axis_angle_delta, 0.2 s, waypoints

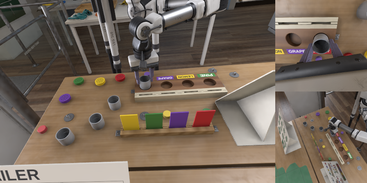R 573 -135 69, -1 0 -100, -17 -98 0, 49. Base. Camera 1045 -323 478, -70 22 -68, 38 92 -9

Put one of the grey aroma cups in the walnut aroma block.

position: 0.0 0.0 -0.4; gripper: 3.4
base: 0.0 0.0 0.0
